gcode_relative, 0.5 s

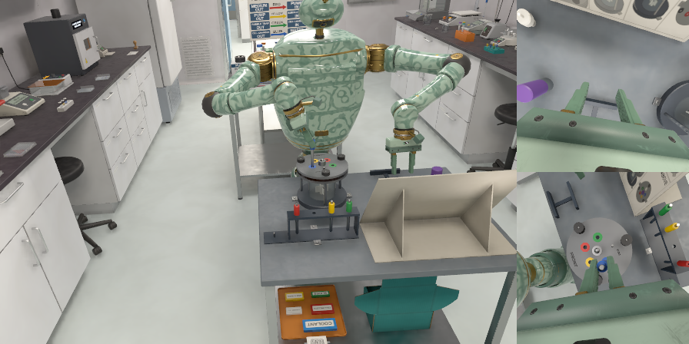R 467 -90 237, 6 43 -90, 99 -15 -1, 16. L 485 230 109, 20 1 -98, 0 -100 -1, 50. Base. Camera 1685 -284 821, -87 0 -49, 4 100 -7

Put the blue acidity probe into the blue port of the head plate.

T1 G91 G1 X-0.1 Y0.3 Z-38.9 A0.0 B0.0 C0.0 S0.0
